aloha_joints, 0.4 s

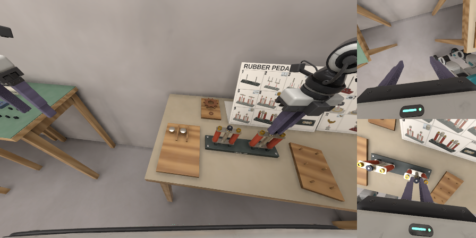R joints 89 73 -80 111 -87 98 -140, 403 -364 144, 0 0 -100, -2 -100 0, 19. L joints -34 114 41 91 110 -93 4, 433 454 229, 0 0 -100, -22 -98 0, 92. Torso joints 381. Base. Head -1 48. Camera 148 -1 498, 67 -1 -75, -2 -100 0
[-0.592, 1.993, 0.708, 1.584, 1.918, -1.630, 0.063, 0.72, 1.559, 1.278, -1.402, 1.943, -1.516, 1.718, -2.449, 0.15, 0.381, 0.000, 0.000, 0.000, -0.016, 0.842]

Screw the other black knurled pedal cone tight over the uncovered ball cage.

[-0.595, 1.995, 0.708, 1.584, 1.919, -1.629, 0.064, 0.72, 1.529, 1.278, -1.377, 1.940, -1.524, 1.719, -1.563, 0.00, 0.381, 0.000, 0.000, 0.000, -0.016, 0.842]
